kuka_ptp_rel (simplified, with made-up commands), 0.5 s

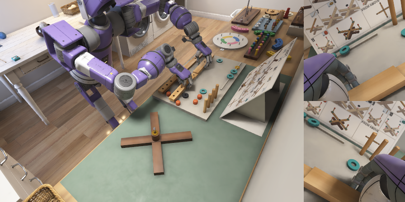R joints 95 -2 -87 95 28 -93 94, 462 176 49, 1 11 -99, 100 1 1, 28, tips 15 27 124, 23 69 125, 6 70 125, -10 41 58. L joints 124 91 -115 113 65 -36 36, 460 392 48, 0 -11 -99, -100 -2 0, 28, tips 15 -27 124, 23 -69 125, 6 -69 124, -10 -42 56. Torso joints 387. Base. Camera 876 -542 736, -49 52 -70, 79 61 -10

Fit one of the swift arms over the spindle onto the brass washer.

R: PTP_REL {A1 5.52, A2 11.94, A3 5.57, A4 5.83, A5 8.53, A6 6.20, A7 -12.95}
R: GRIP(12.8)
R: SET_thumb({thumb_x -0.7, thumb_y -3.3, thumb_z 2.6})
R: SET_index({index_x 0.9, index_y 2.2, index_z 1.4})
R: SET_middle({middle_x 0.5, middle_y 1.9, middle_z 1.0})
R: SET_ring({ring_x 0.0, ring_y 0.7, ring_z -1.3})
L: PTP_REL {A1 3.12, A2 -5.89, A3 4.80, A4 9.46, A5 -9.34, A6 -15.28, A7 23.63}
L: GRIP(13.1)
